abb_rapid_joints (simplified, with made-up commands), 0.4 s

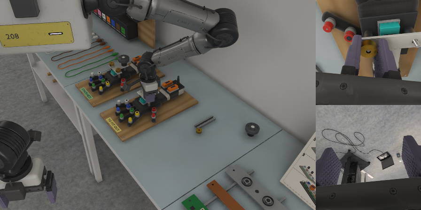R joints 69 13 -76 89 69 -98 72, 518 13 336, 0 0 -100, 0 100 0, 94. L joints -2 72 -111 127 -25 -59 -148, -78 338 93, 0 0 -100, -98 -20 0, 23. Torso joints 541. Base. Camera 936 260 958, -74 8 -67, 12 99 -1
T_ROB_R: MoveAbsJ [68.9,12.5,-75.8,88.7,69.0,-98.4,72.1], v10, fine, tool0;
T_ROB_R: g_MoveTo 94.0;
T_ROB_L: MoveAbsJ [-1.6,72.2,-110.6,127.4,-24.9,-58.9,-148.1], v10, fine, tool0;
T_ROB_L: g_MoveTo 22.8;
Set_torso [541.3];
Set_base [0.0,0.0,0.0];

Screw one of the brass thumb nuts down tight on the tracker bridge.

T_ROB_L: MoveAbsJ [-1.5,72.1,-110.8,127.5,-24.9,-59.1,-149.3], v10, fine, tool0;
T_ROB_L: g_MoveTo 32.9;
Set_base [0.1,0.0,0.0];
